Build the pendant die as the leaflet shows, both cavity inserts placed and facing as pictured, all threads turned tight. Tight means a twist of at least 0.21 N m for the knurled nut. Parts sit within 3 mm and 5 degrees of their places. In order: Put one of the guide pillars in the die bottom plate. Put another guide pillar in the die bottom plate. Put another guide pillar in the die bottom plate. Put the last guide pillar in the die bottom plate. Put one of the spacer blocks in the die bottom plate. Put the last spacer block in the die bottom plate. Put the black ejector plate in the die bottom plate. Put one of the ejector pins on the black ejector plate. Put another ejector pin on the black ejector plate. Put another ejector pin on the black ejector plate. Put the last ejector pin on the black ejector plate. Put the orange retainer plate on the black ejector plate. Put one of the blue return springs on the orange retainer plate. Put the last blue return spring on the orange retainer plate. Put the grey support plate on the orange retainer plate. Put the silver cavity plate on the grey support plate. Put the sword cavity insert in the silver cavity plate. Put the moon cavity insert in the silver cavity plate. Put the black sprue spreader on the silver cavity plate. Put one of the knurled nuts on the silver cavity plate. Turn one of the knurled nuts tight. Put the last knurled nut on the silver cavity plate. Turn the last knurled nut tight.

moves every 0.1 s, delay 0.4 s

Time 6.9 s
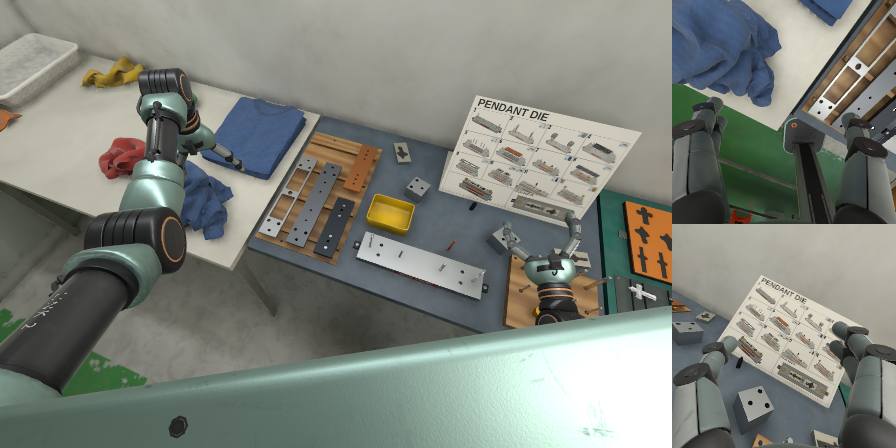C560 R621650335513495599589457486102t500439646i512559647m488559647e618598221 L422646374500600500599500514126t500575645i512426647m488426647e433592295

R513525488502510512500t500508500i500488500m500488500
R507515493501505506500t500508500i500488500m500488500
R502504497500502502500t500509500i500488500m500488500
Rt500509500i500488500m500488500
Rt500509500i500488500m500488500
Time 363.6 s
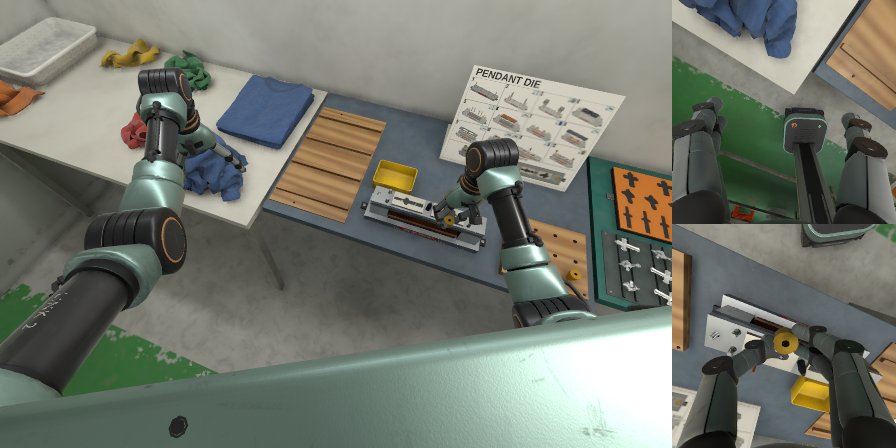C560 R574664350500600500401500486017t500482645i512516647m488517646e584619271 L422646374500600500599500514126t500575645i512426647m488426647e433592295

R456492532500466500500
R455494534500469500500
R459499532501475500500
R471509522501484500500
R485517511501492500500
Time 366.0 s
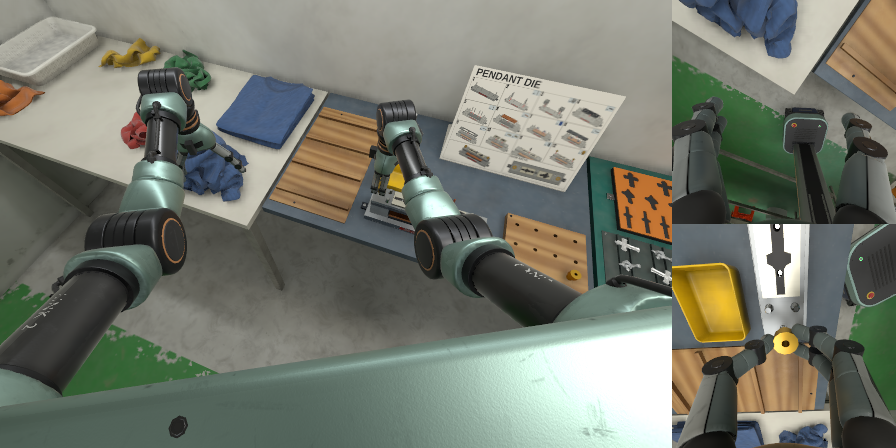C560 R534667379501600500464500407017t500482645i512516647m488517646e548605300 L422646374500600500599500514126t500575645i512426647m488426647e433592294

R500501498
R500500499
R500500498
R501500499
R501500498
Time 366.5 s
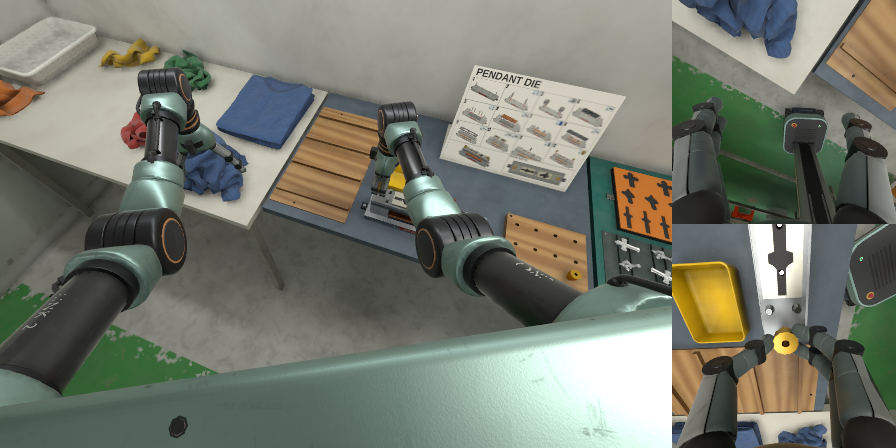C560 R534668379500600500465500406017t500482645i512516647m488517646e548604300 L422646374500600500599500514126t500575645i512426647m488426647e433592294

R500500498
R500500498
R500501498
R501503499
R501503499
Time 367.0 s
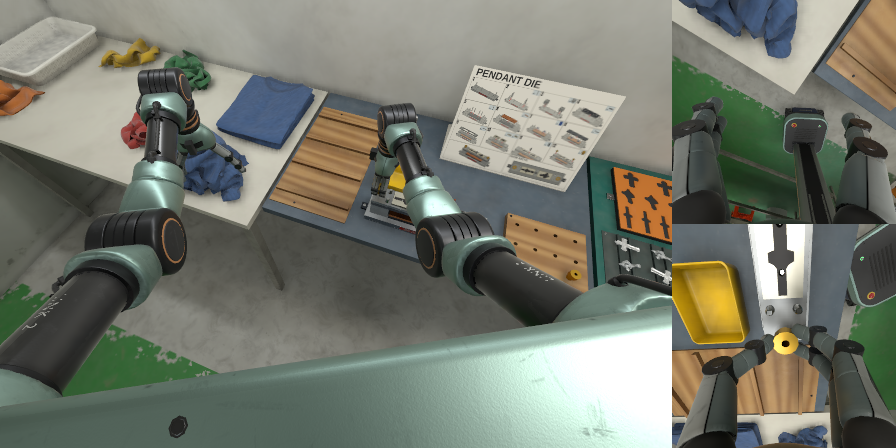C560 R535669379500600500465500406017t500482645i512516647m488517646e548604300 L422646374500600500599500514126t500575645i512426647m488426647e433592294

hold
hold
R501498498500511500500
R501498498500524500500
R501498497500538500500
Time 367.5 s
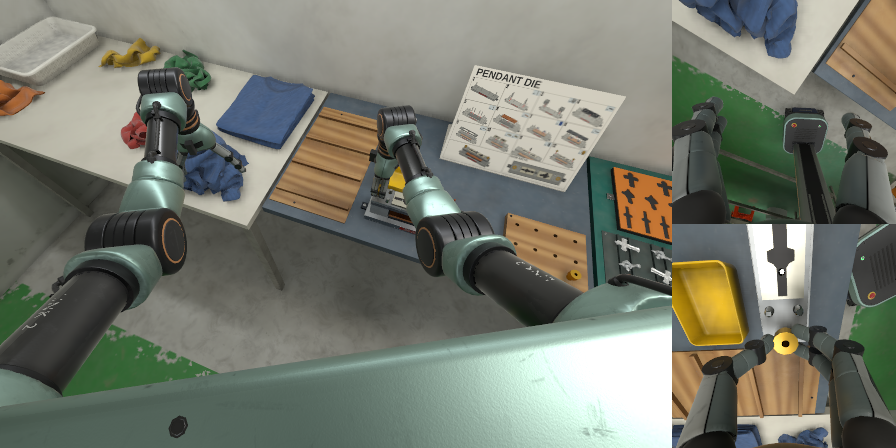C560 R534671379500600500465500406017t500482645i512516647m488517646e548604300 L422646374500600500599500514126t500575645i512426647m488426647e433592294

R501499497500549500500
R501499497500554500500
R501498497500554500500i500490497m500490496
R501498497500554500500
R501499497500554500500
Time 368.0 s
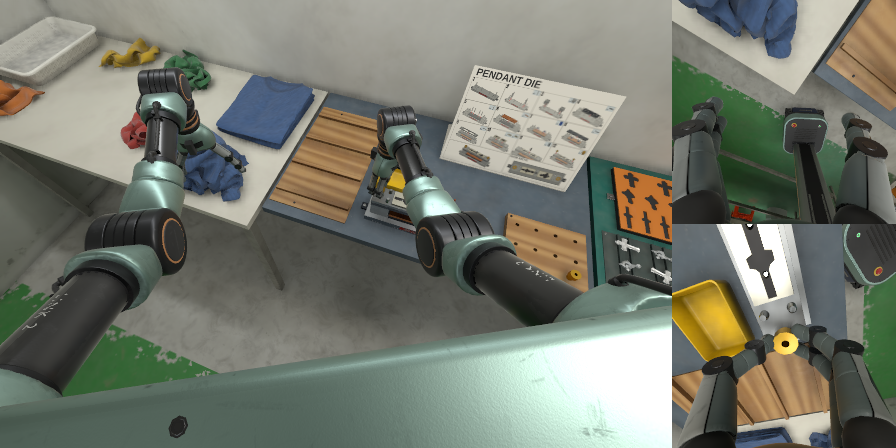C560 R535671379500600500436500423017t500482645i512516647m488517646e549604300 L422646373500600500599500514126t500575645i512426647m488426647e433592294

R501499497500555500500
R500498497500554500500
R500498498500555500500
R500499498500555500500
R500498498500555500500
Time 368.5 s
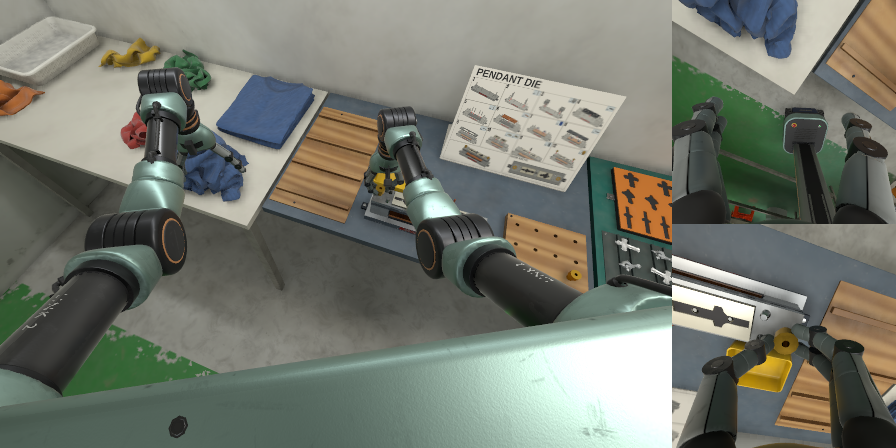C560 R535671379500600500401500514017t500483645i512516647m488517646e549605300 L422646373500600500599500514126t500575645i512426647m488426647e433592294

R500498498500554500500
R500499498500554500500
R500499498500556500500
R501498498500555500500
R501498498500554500500
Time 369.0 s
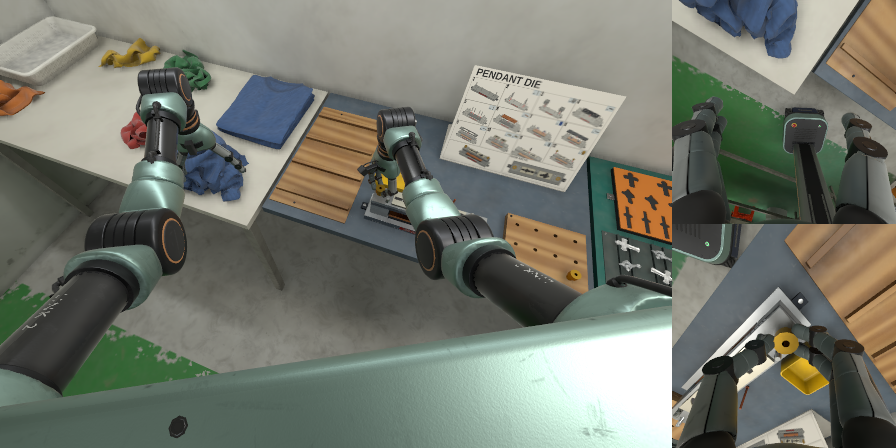C560 R534671378500600500460500592017t500483645i512516647m488517646e548605300 L422646374500600500599500514126t500575645i512426647m488426647e433592294

R501499498500555500500
R501498498500555500500
R501498498500554500500
R501499498500554500500
R501498498500554500500
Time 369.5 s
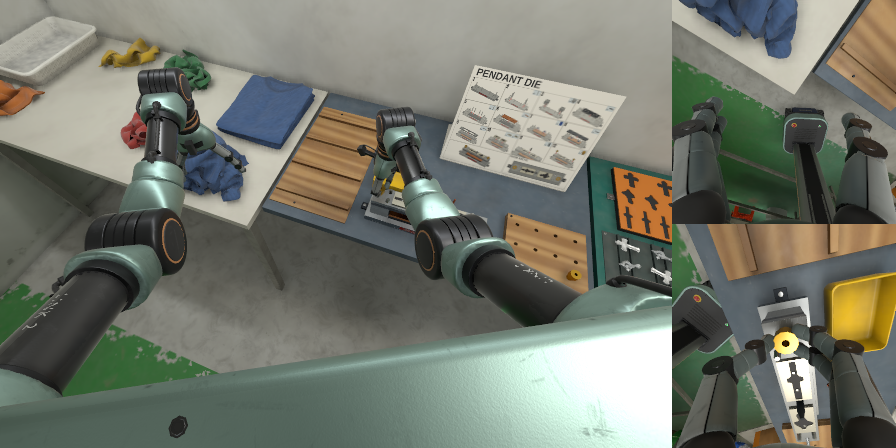C560 R534671378500600500557500582017t500483645i512516647m488517646e548605299 L422646373500600500599500514126t500575645i512426647m488426647e433592294

R501498498500555500500
R501499498500555500500
R501498498500554500500
R502498498500554500500
R502499498500551500500
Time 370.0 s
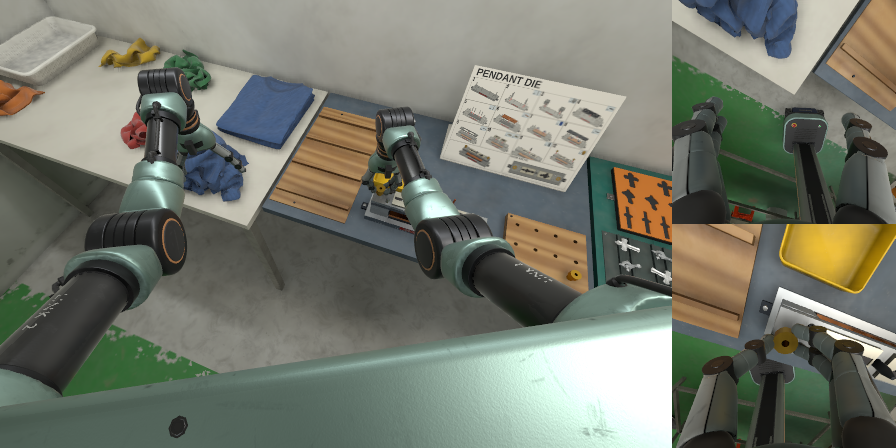C560 R534671379500600500600500494017t500482645i512516647m488517646e548605300 L422646373500600500599500514126t500575645i512426647m488426647e433592294

R501498498500531500500
R501498498500512500500
hold
hold
Rt500510496i500493498m500494498
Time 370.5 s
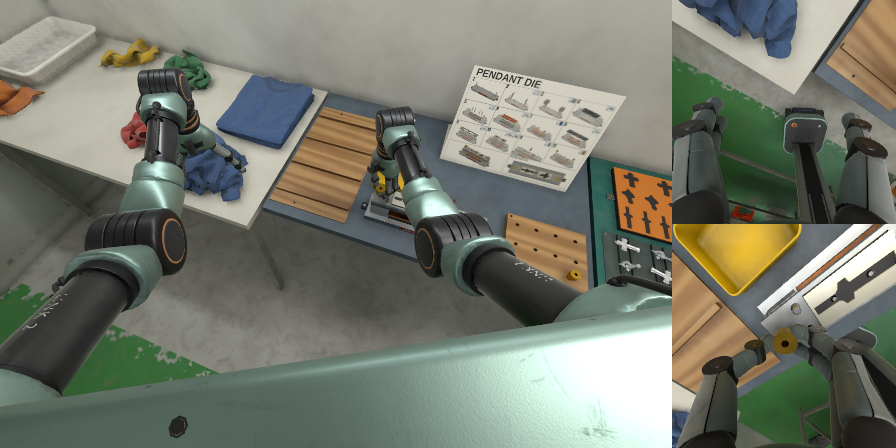C560 R534671379500600500549500413017t500482645i512516647m488516646e548604300 L422646373500600500599500514126t500575645i512426647m488426647e433592294

R501499497500498500500t500503499i500498499m500498499
R501499497500497500500t500499500i500501500m500501500
R501499498500495500500t500498500i500502500m500502500
R501499498500487500500t500498500i500504500m500504500
R500499498500476500500t500497500i500505500m500505500
